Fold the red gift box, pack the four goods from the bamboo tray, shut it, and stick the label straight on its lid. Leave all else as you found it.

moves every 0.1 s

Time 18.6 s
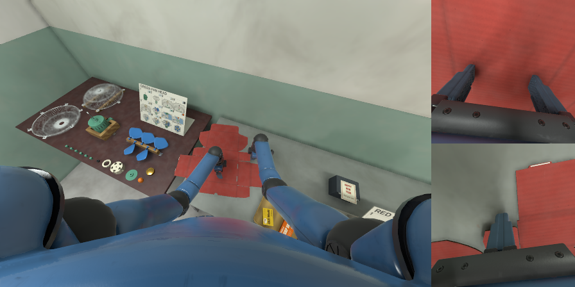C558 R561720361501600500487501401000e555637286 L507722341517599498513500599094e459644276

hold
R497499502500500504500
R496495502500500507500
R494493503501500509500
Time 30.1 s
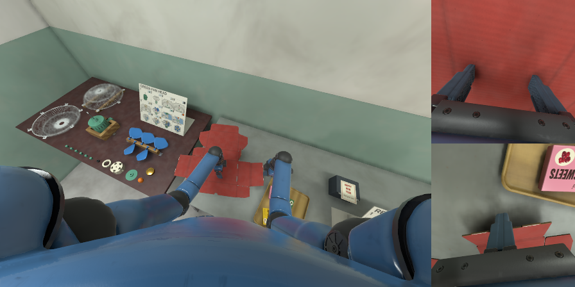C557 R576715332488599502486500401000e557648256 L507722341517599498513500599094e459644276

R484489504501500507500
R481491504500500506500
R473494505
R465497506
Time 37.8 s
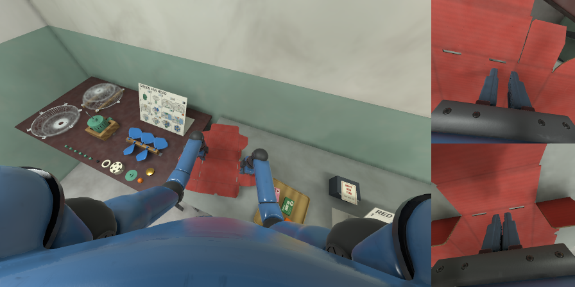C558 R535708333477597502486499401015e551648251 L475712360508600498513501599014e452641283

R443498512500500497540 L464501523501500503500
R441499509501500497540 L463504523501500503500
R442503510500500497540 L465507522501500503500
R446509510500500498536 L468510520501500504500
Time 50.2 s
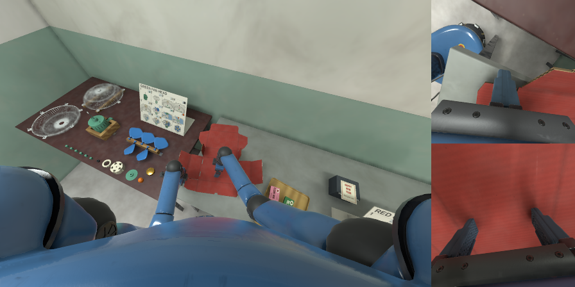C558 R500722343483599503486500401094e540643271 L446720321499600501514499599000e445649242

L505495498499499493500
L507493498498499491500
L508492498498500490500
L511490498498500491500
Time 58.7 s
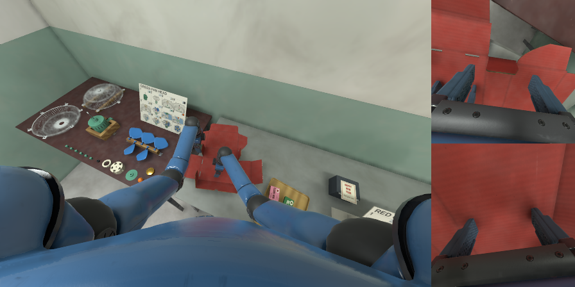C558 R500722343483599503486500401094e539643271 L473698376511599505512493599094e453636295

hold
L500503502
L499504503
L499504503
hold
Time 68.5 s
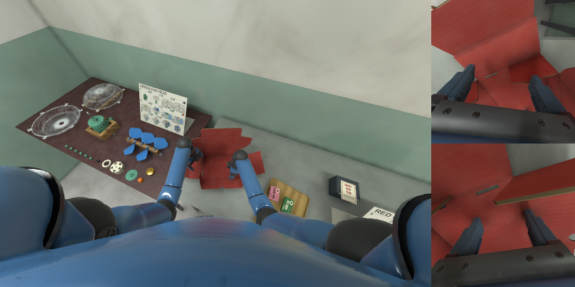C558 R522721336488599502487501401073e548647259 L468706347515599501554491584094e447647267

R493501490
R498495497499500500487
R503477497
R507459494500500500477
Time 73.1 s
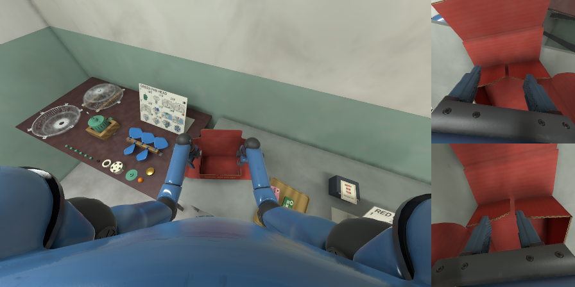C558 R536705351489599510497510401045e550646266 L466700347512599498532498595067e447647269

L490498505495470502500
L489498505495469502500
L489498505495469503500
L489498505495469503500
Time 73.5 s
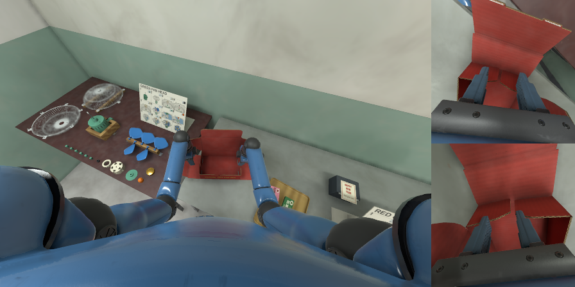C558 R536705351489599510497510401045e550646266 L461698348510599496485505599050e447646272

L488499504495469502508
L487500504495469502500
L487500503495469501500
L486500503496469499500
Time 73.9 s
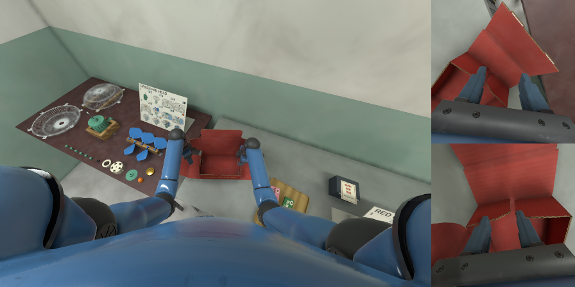C558 R536705351489599510497510401045e550646266 L455697349511599494441511580058e446645273

L485500503497469496500
L483501503497469495500
L482501502497469494500
L481502501497469494500
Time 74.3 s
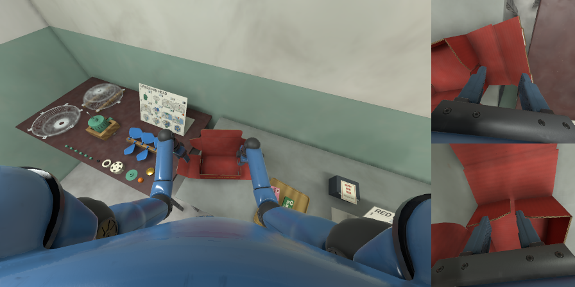C558 R536705351489599510497510401045e550646266 L448696349521598497412520543058e443646272

L480503501497470495500
L481503501497471495500
L482506502498474494500
L486520502498484490500
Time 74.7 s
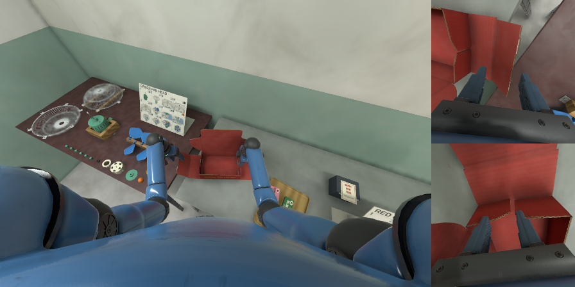C558 R536705351489599510497510401045e550646266 L439698349530595504405530504058e440646270

L490534501498495486500
L495541502499500490500
L503540502500500498500
L518524501501500504500
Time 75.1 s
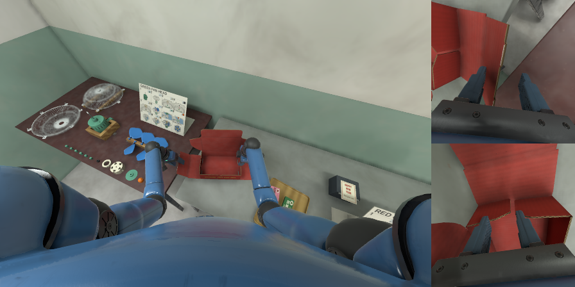C558 R537705351489599510497510401045e550646265 L438712349541591504409541502058e438646272

L531505501501500508492
L530496501500500512500
L522494501500500512460
L511497501500500507460
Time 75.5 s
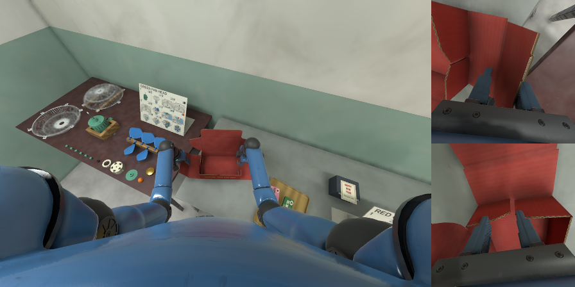C557 R536705351488599511497510401045e550646266 L449711349527596505404527502039e442647268

L503501502500500502461
hold
hold
L499502502500500501500
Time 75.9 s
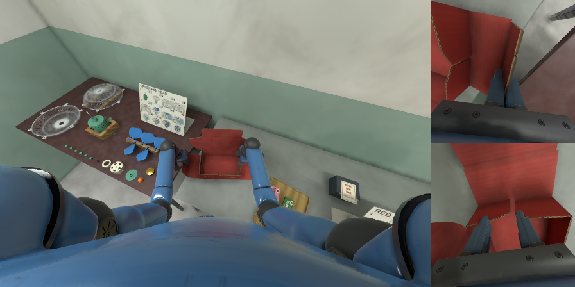C558 R536705351488599510498510401045e550646266 L451711349526597505403525502007e443647267

hold
hold
L502493503500501505500
L506483505500501509500
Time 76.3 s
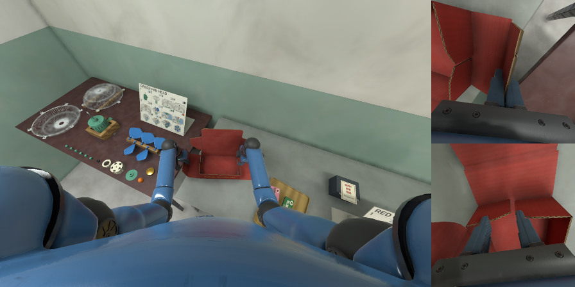C558 R536705351488599510498510401045e550646266 L452708349521598505402521503006e443647267

L510481504500501511500
L513482503500501511500
L517483502500501512500
L521485501500500513500
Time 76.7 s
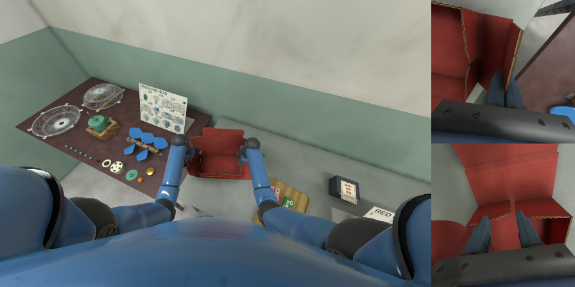C558 R536705351488599511497510401045e550646266 L458699349502600505400502503006e446647268

L524487501500500514500
L527489501500501515500
L529493501500501516500
L529496501500500516500
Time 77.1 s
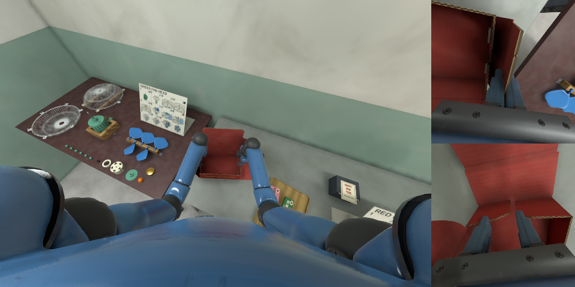C558 R536705351488599511497510401045e550646266 L470694349478597506403478503006e453646271

L526499501500500515500
L522501501500500513540
L513503502500500507540
L505503502499501501540
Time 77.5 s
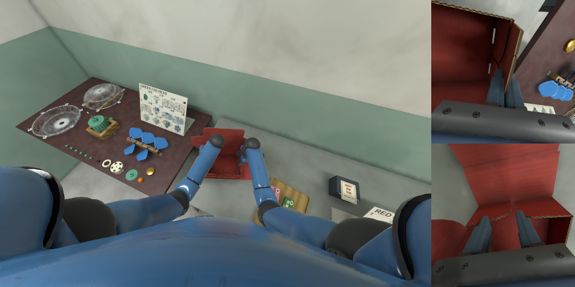C558 R536705351489599511497511401045e550646266 L477694349461592507408461503009e460643276

L504502503499501498540
L501502502500500498534
L500503502500500499500
hold
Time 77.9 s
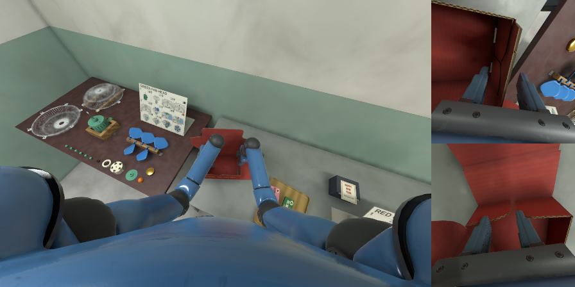C558 R536705351488599511498510401045e550646266 L477694349463593507407463503050e460643276

hold
L499501502500500499500
L489495502499500493500
L479488502499500486500
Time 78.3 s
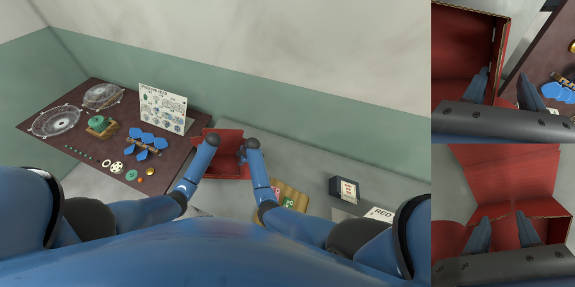C558 R536705351488599511498510401045e550646266 L474692349470595506405470504050e458644275

L474485503499500483500
L473486503499500483520
L472491503499500484500
L471496503499500485500
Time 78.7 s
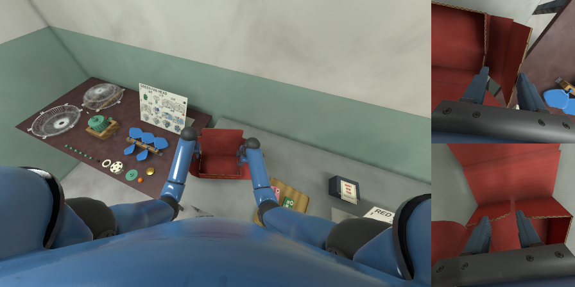C558 R536705351488599511498510401045e550646266 L462686349496600505400495504050e450646271

L471499503499500486500
L470501503500500486500
L466507503499500487500
L463514503499500488500
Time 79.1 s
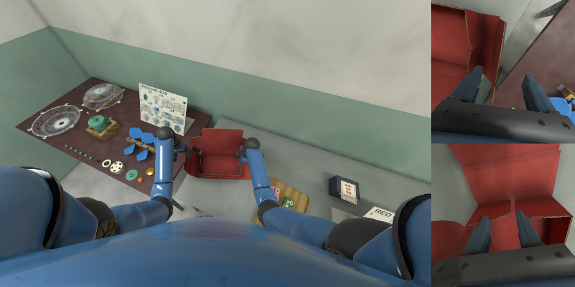C558 R536705351488599511498510401045e550646266 L449686350515599505401514504070e444646270

L462518503499500488500
L464517503499500489500
L478510503500499494500
hold
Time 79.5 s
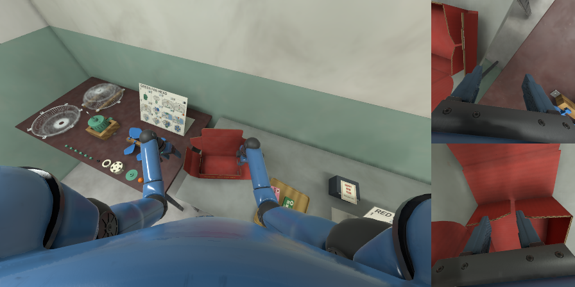C558 R536705351488599510498510401045e551646266 L435692350530595504405530503070e439646272

L501502501
hold
hold
hold
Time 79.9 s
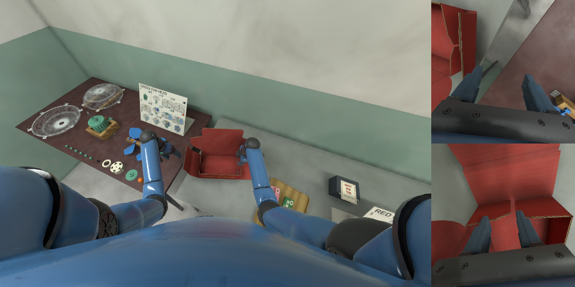C558 R536705351488599511498510401045e550646266 L435691350529595505404529503070e438646271

hold
L501502503
hold
hold
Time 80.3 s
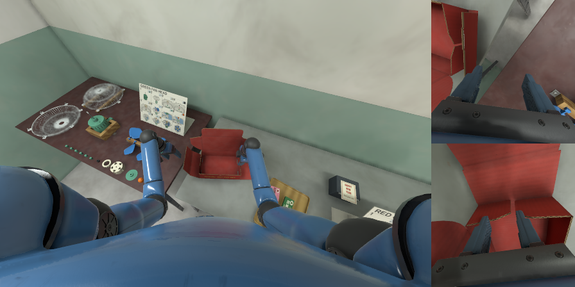C558 R536705351488599511498510401045e550646266 L435691350529595505404529503070e439646272

hold
L505509502499501497500
L509518502499501494500
L513526502499500494500
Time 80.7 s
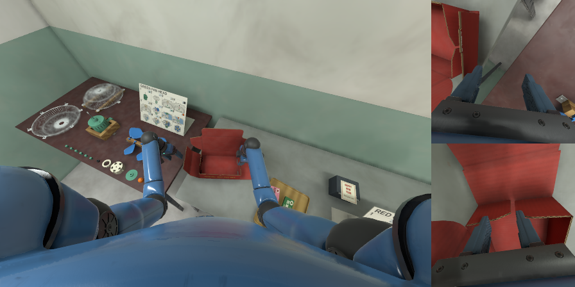C558 R536705351488599511498510401045e550646266 L437696350535594503406535504070e438646272

L516527501500500495500
L521514501501500494500
L527499500501499493500
L532492500501499494500
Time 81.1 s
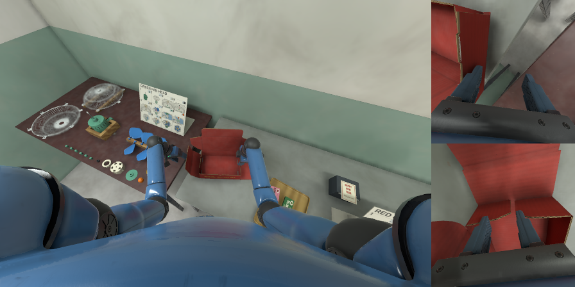C558 R536705351488599511498510401045e550646266 L448700350543590505410543504070e440646270

L536491500501500494500
L539495500500500493500
L540501500500499493500
L537506500
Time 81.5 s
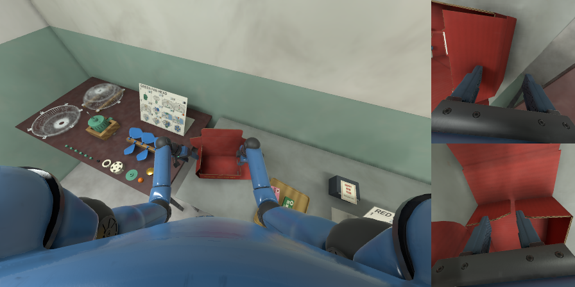C558 R536705351488599511498510401045e550646266 L464698349551586506414551503070e442647267

L534509500501500499488
L532511500501500502500
L528512500502499506480
L518514501504499514500
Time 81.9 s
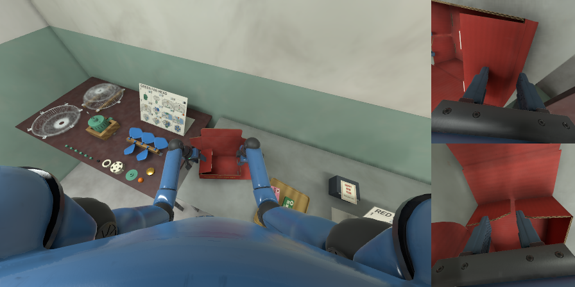C558 R536705351488599511498510401045e550646266 L477702349545589509411545504050e445647265

L510516501505499522500
L506519501504499526500
L503521501502499527500
L500523502501500522500
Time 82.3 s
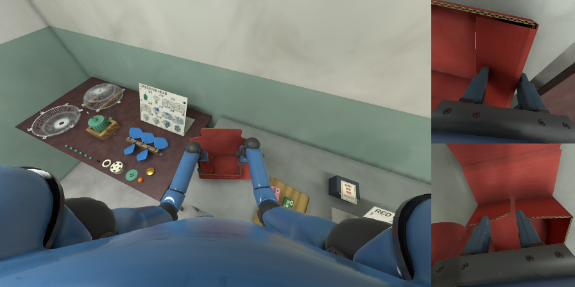C557 R536705351488599511498511401045e550646266 L478708349509599514400509504050e449647264

L498526502499500514500
L495527502497500506500
L492526502495500502500
L492520504
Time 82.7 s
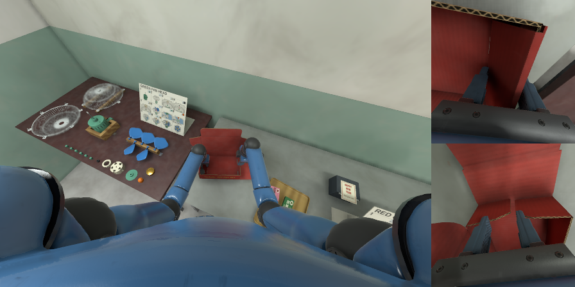C558 R536705351488599511498511401045e550646266 L476718349501599510400501504050e451647268

L494514505499500500460
L497508503500500500460
L499504502500500501460
L500503502500500501460
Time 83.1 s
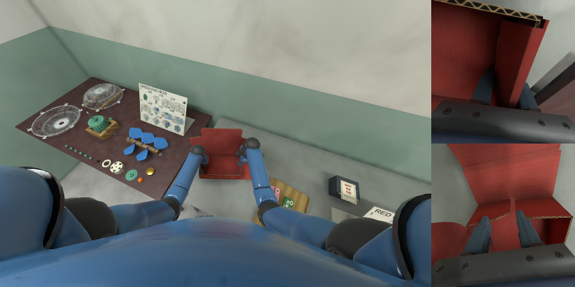C558 R536705351488599511498511401045e550646266 L475721349501600510400500504026e451646270

L500502502500500500467
hold
hold
hold
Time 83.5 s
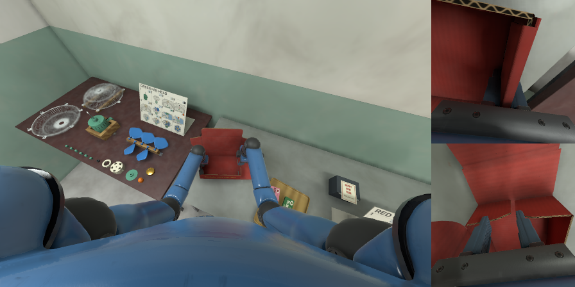C558 R536705351488599511498511401045e550646266 L474721349500600510400499503013e451646269

L503500502501501499500
L503500504506501499500
L502499505512501498500
L502498506516501498500
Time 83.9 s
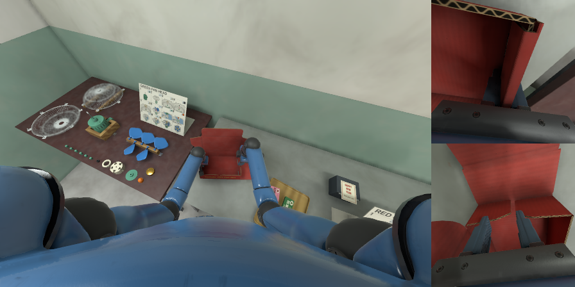C558 R536705351488599511498510401045e550646265 L474720350500598518400499503014e450647266

L502497506517502498500
L502496506517502498500
L502496505517502497500
L503497504513502497500
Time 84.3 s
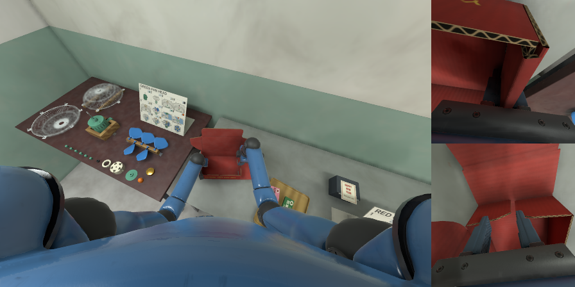C558 R536705351488599511498510401045e550646265 L474719351499594534400498502013e448648258

L503498503
hold
hold
L503504503506503497509
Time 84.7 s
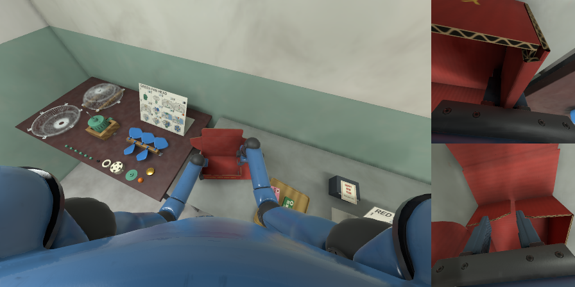C558 R536705351488599511498510401045e550646265 L474719351499593536400498502013e448648257

L502509503
L502511502
L502512502505502500500
L502515502
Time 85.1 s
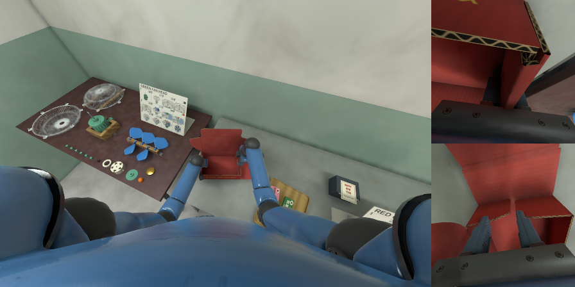C557 R536705352488599511498511401045e550646267 L474720353501593538400500503014e448648258

L502517501
L501517500503501500509
L501517500502501500526
L501517500
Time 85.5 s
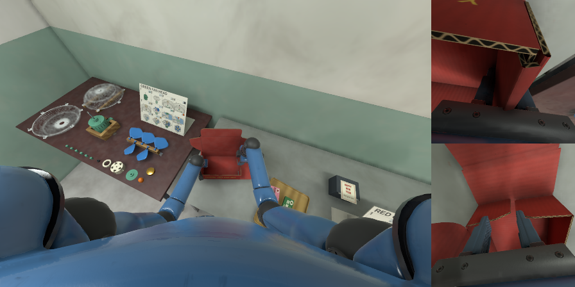C557 R536705352488599511498511401045e550646267 L475721353503593538400501504036e448648258

hold
hold
L500516501504500502500
L499514504508500503500
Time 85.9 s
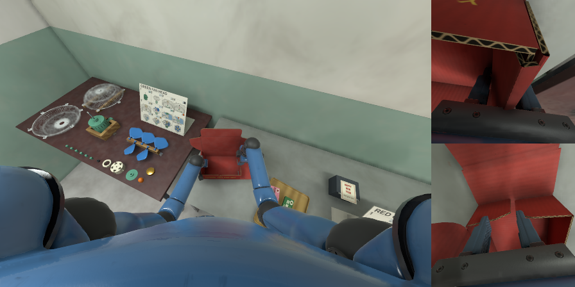C557 R536705352488599511498511401045e550646267 L475720353503592539400501506041e448648258

L498512506512499505500
L496512506512499509500
L494512504509499511500
hold
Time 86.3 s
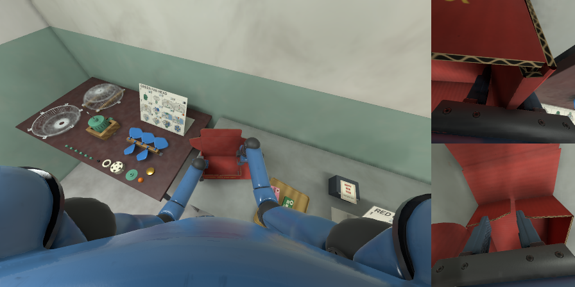C557 R536705352488599511498511401045e550646267 L474719355497588548401492507043e447649256

L495515502505498505500
L495515502
hold
L495514501504496503496
L496512498501495500500
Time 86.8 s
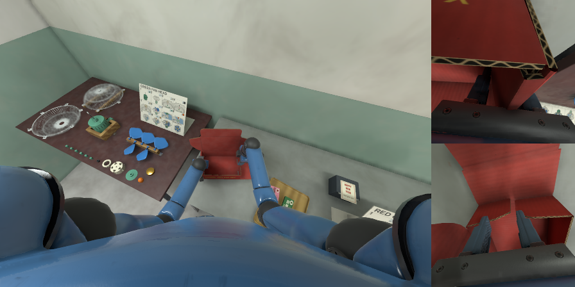C557 R536705352488599511498511401045e550646267 L474719355497587548401492507042e447649255

L497509494498495497500
L498505492495496496496
L499501492494498496461
L500500496496499497500
